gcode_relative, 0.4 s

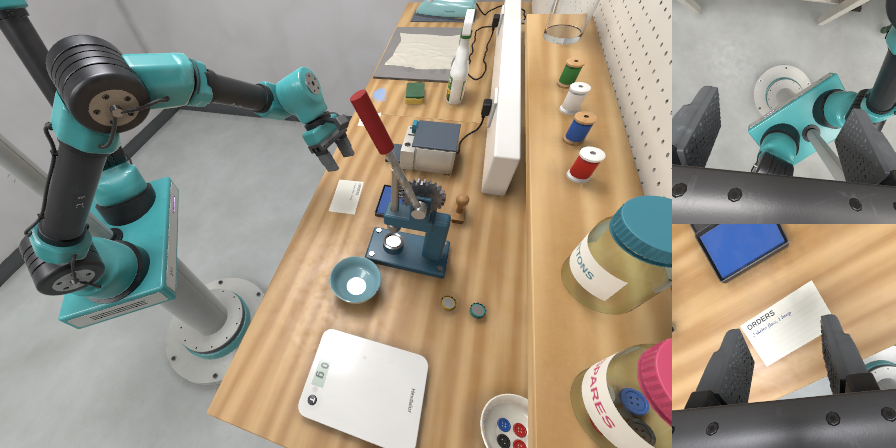R 712 -160 1021, 28 -43 -86, -81 -59 3, 56. L 333 36 1442, 26 -32 -91, -67 -74 7, 94. Camera 586 -786 1572, 8 61 -79, 95 -28 -12

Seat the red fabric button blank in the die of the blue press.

T1 G91 G1 X22.4 Y-20.4 Z-41.8 A0.2 B-0.9 C-2.2 S56.0
T2 G91 G1 X0.0 Y0.1 Z0.0
